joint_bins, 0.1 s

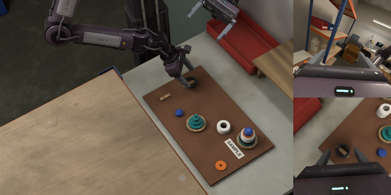R joints 2 35 -75 105 3 -43 -157, 250 26 61, 30 42 -86, 81 -58 0, 77. L joints -37 0 20 136 -76 5 -149, 316 58 379, 48 -88 -7, -82 -47 31, 110. Torso joints 905. Base. Camera 1231 -412 1429, -57 15 -81, 38 92 -10

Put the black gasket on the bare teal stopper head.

128 126 128 125 128 129 128 178 128 128 128 128 128 128 128 255 128 128 128 128
